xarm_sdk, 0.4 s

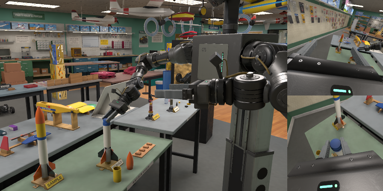R 549 -310 267, 76 26 -59, 32 -95 0, 33. L 480 313 538, 74 -67 -7, -67 -74 -4, 110. Base. Camera 747 910 668, -31 -93 -22, -95 32 0
right.set_servo_cartesian([548.6, -309.9, 267.4, -179.6, -53.9, 18.6])
right.set_gripper_position(256)
left.set_servo_cartesian([480.2, 313.3, 538.0, -151.3, -85.5, -71.0])
left.set_gripper_position(850)
base.move(0.0, 0.0, 0.0)

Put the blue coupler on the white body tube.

right.set_servo_cartesian([547.7, -309.8, 252.5, -179.5, -53.3, 18.6])
right.set_gripper_position(184)
left.set_servo_cartesian([481.7, 312.9, 537.4, -152.3, -85.5, -70.0])
